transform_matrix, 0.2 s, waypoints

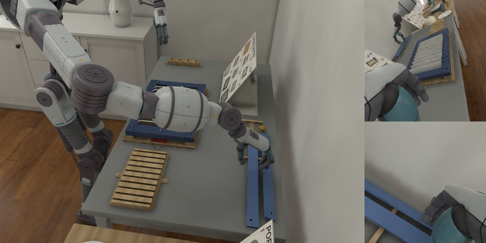R 871 -367 866, 0 4 -100, 100 0 0, 50, tips 21 23 153, 30 93 154, 6 94 154. L 343 432 992, 0 0 -100, -46 89 0, 50, tips 22 -23 153, 29 -93 155, 6 -93 154. Base. Camera 757 -1329 1736, -13 80 -59, 99 16 0
right matrix: 0.003 1.000 -0.004 0.871 0.999 -0.003 0.044 -0.367 0.044 -0.005 -0.999 0.866; gripper: 0.050; thumb: 0.021 0.023 0.153; index: 0.030 0.093 0.154; middle: 0.006 0.094 0.154
left matrix: -0.887 -0.461 0.004 0.343 -0.461 0.887 0.001 0.432 -0.004 -0.001 -1.000 0.992; gripper: 0.050; thumb: 0.022 -0.023 0.153; index: 0.029 -0.093 0.155; middle: 0.006 -0.093 0.154
base: 0.000 0.000 0.000

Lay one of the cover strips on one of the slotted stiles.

right matrix: 0.003 1.000 0.002 0.872 0.999 -0.003 0.037 -0.369 0.037 0.002 -0.999 0.857
left matrix: -0.887 -0.461 0.005 0.342 -0.461 0.887 0.000 0.432 -0.005 -0.003 -1.000 0.992
